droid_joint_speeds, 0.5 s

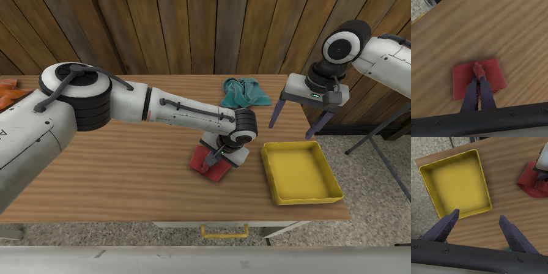R joints 71 49 -70 100 79 -97 70, 474 -256 930, 0 0 -100, 38 93 1, 98. L joints 81 -5 -112 79 75 -82 58, 428 -15 803, 15 26 -95, 50 81 30, 6. Torso joints 394. Base. Head 0 55. Camera 142 0 1352, 58 0 -81, 0 -100 0

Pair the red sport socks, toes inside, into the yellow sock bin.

[0.00, 0.00, 0.00, 0.00, 0.00, 0.00, 0.00, 0.23, -0.05, 0.15, 0.13, 0.06, 0.08, 0.15, -0.12, 0.76, 0.002, 0.000, 0.000, 0.000, 0.00, 0.00]
